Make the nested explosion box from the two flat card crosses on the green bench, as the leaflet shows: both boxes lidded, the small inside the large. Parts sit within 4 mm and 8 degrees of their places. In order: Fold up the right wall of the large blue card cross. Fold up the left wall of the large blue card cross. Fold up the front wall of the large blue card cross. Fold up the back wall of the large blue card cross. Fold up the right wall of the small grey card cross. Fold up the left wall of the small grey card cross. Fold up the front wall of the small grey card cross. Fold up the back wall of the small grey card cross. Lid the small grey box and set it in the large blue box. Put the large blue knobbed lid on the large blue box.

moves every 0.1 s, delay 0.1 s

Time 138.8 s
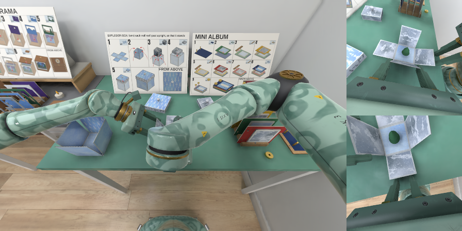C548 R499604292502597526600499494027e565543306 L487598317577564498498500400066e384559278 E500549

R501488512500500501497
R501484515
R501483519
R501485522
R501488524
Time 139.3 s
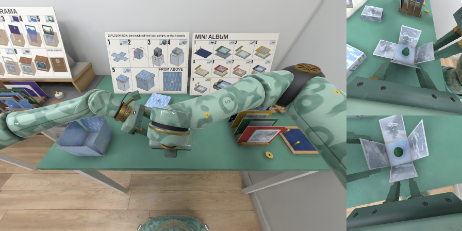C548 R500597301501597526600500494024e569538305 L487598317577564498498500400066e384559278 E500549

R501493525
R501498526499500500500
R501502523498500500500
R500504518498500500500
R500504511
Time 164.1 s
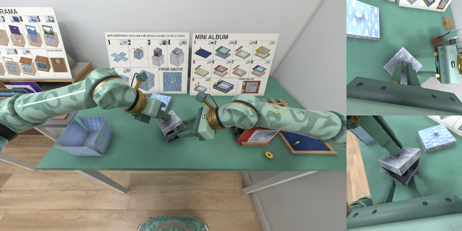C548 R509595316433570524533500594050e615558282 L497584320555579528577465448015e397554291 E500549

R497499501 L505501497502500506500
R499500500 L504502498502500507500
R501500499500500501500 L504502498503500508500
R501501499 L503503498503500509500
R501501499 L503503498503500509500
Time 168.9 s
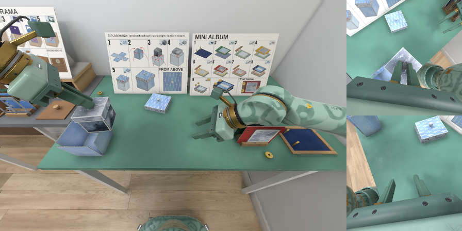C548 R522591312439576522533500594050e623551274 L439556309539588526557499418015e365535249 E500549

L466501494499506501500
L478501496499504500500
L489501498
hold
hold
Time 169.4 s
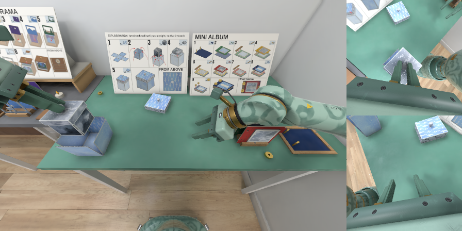C548 R522591312439577522534500594050e623551274 L426557307541589522551498414015e363536241 E500549

hold
hold
L500504500
L499511500
L499520500499501500500
L499528500498501500500
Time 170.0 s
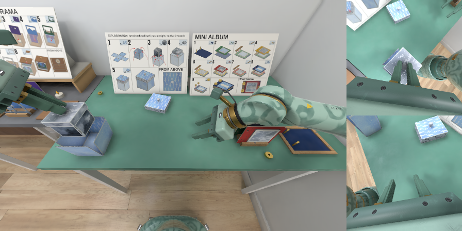C548 R522591312439577522533500594050e623551274 L426561307541589522550498414015e363536240 E500549

L499533501
L499534501498500500500
L499533500498500501500
L499530500498501501500
L499522500
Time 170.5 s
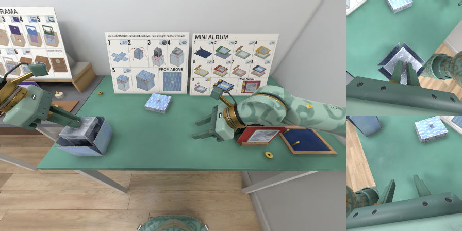C548 R522591312439577522534500594050e623551274 L425579307540590518549495413015e363539238 E500549

L499514500
L500506499
L500502499
hold
L500499500
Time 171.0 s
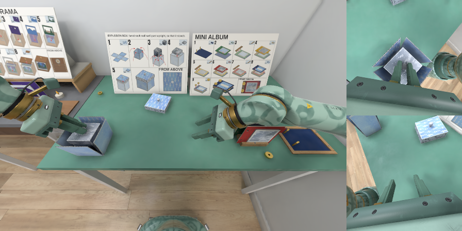C548 R522591312439577522534500594050e623551274 L425584307540590517549494413015e363539238 E500549

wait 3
L500500500
L500501500
L500502499
L500503499
L500505499
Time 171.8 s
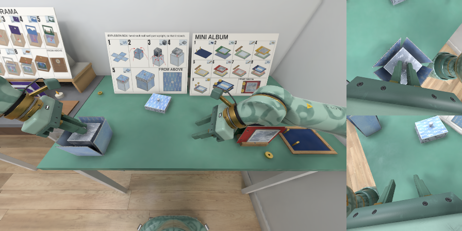C548 R522591312439577522534500594050e623551274 L425585307540590517549494413015e363539238 E500549

L500507499
L500507499
L500506500
L500505500
L500504499
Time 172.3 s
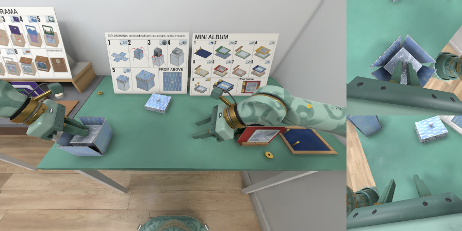C548 R522591312439577522534500594050e623551275 L425588308540590517549495413015e363540238 E500549

L500504499
hold
hold
hold
hold
L500502499
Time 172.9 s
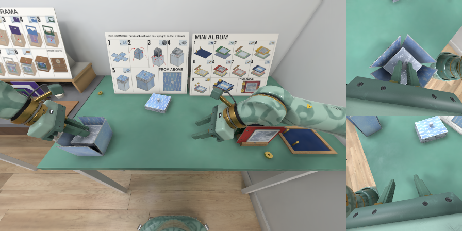C548 R522591312439577522534500594050e623551275 L425588307540590518549495413015e363540237 E500549

L500501499
L500500499
L500500499498500500511
hold
hold
L500499500
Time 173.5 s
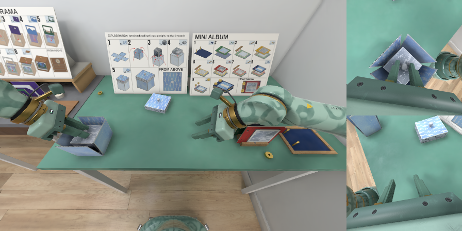C548 R522591312439577522533500594050e623551274 L425589307540590516549494413026e363540238 E500549

L500498500
L500496500
L500494499
L500491499
L500489499
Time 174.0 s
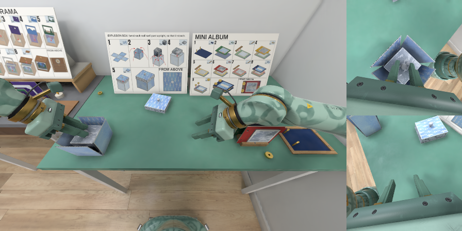C548 R522591312439577522534500594050e623551274 L425586307540590516549494413026e363539238 E500549

L500490500
L500493500
L501496500
hold
L500499499
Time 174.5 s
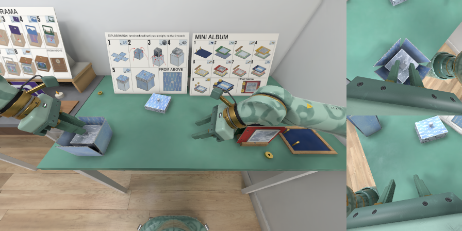C548 R522591312439577522534500594050e623551274 L425583307540590516549494413026e363539238 E500549

hold
hold
hold
R496498505500501500500 L499492499
R490496512499503499500 L498484498
R483492522499506499500e481495523 L493476495501498499500
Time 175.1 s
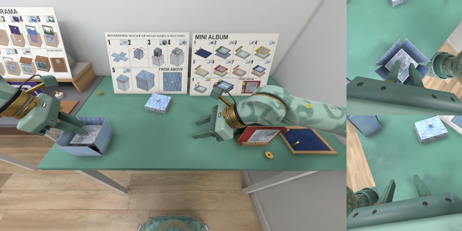C548 R520590313440577522535500594050e620551277 L425580307540590516549494413026e363539238 E500549

R478490531499508498500e474492529 L488473489503497498500
R474490536499509498500 L480481480505495496500
R471490539499510498500 L473493472506492495500e501500438
R471491540500511498500 L469504467507490494500
R471492540500511498500 L468510467507490494534
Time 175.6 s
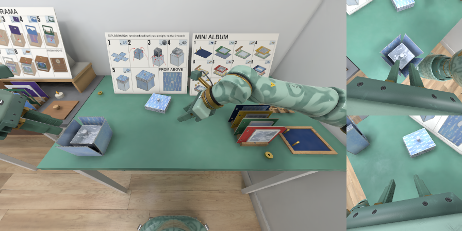C548 R507586332447579529549501587050e602548294 L415572297544586528557498418026e364538212 E500549

R471493540499511498500 L468513467506491494500
R471494541499511498494 L471513470506492494540
R472496539500510498500 L478511478505493496540e521509461
R475497535500509498500 L486508486503496498540
R481499527500507499500 L494504493501498499540
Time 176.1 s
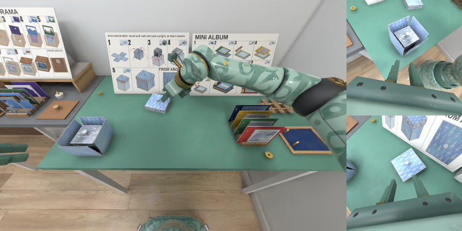C548 R492583354457582536565500576044e579544304 L400578283546577544569500428028e375541185 E500549

R488499517500505499500 L498501498500499500529
R495499508
hold
hold
hold
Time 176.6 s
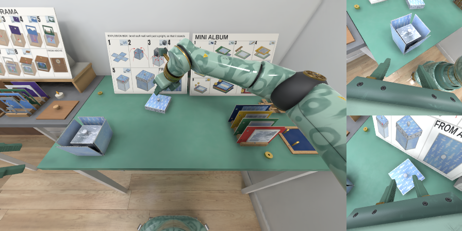C548 R487583360460583538569500572044e573543305 L399579282546576545570500429072e375541184 E500549

hold
R498507502
R496515504500501500496
R494523506
R492528508500500501495
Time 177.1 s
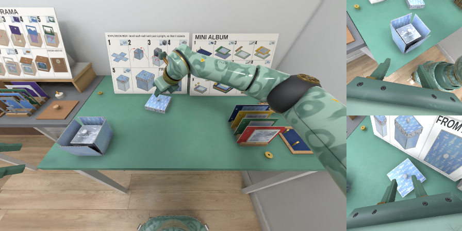C548 R486589362460583539570500572040e571546305 L399579282546577545570500429072e375541184 E500549

R492528508
R493522507
R495513505501500500500
R498507502
R499502501
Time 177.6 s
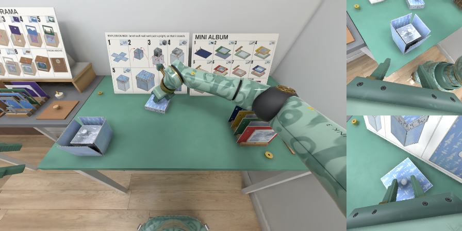C548 R483600365460583539570500572035e566552305 L399579282546577545570500429072e375541184 E500549

R500500500
hold
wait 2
R500500500500500500465
hold
hold
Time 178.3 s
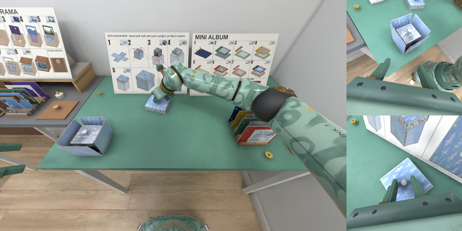C548 R482600365460583539570500572016e565552305 L399579282546576545570500429072e375541184 E500549

hold
R501497499
R501495499
R500492500
R500490500
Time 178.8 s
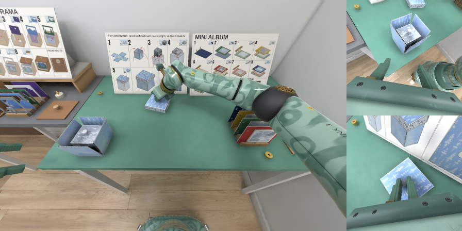C548 R482598365460583539570500572015e566551305 L399579282546576545570500429072e375541184 E500549

R500489499
R500491499
R500494500
hold
hold
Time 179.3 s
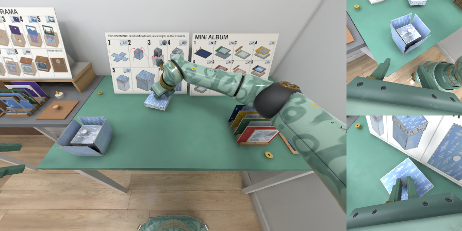C548 R482595365460583539570500572015e566549305 L399579282546576545570500429072e375541184 E500549

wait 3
R497495495500499500500
R492490489500498500500
R486484480500496500500
R480479473500494500500
R476475469500494500500
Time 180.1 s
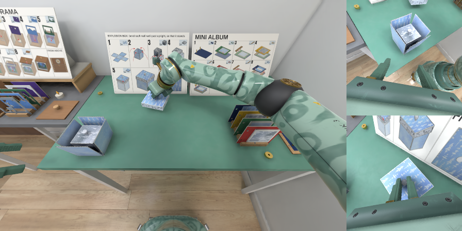C548 R478590359458583537566500575015e565546306 L399579282546576545570500429072e375541184 E500549

R475475467500493500500
R474476465500493500500
R473476464499493500500
R472477463499492500500
R473478464500492500500
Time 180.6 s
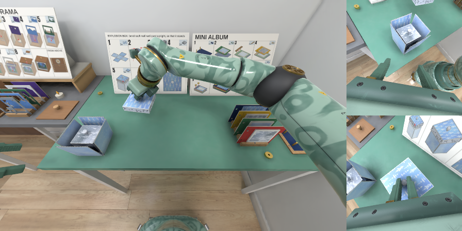C548 R463576341454583531556500583015e557537306 L399579282546576545570500429072e375541184 E500549

R474480466500493500500
R477483469500494500500
R482488476500495500500
R488492484500496500500
R495496493
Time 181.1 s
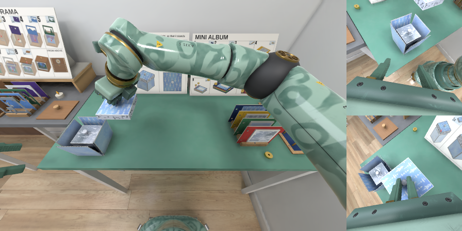C548 R451567325450583526546500589015e549532305 L399579282546576545570500429072e375541184 E500549

hold
hold
hold
hold
R495500498498500502500 L504503503
R489501495496500504500 L509507508501500499500
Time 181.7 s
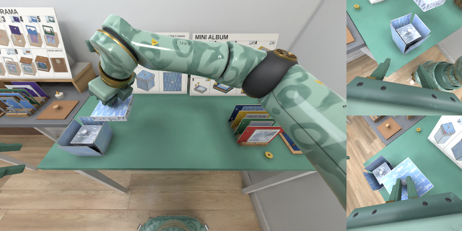C548 R449567324449583524545502589015e548532305 L399580282546576545570500429072e375541185 E500549

R481502492494500507500 L515511514
R474502489492500509500 L518513517501500498500
R471502488491500510500 L515511515
R472502488491500510500 L511508510502500499500
R479501491493501508500 L506504505
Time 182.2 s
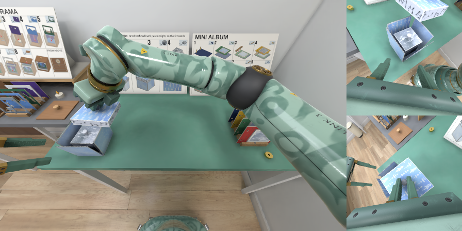C548 R435568318437577512544522587015e541541303 L407586289548574547570500429072e371542192 E500549

R487500494495501505500 L502500501
R494500497
R499500499500500501500
hold
hold
